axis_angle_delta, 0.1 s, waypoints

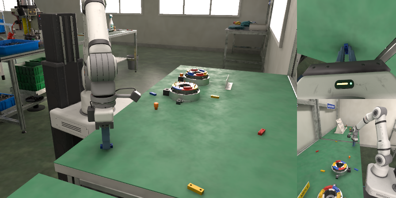R 404 -322 14, 0 0 -100, 65 -76 0, 11. Base. Camera 848 -796 389, -50 79 -35, 84 54 1

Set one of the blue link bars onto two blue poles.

position: 0.0 0.0 0.0; gripper: 0.0
base: 0.1 0.0 0.0
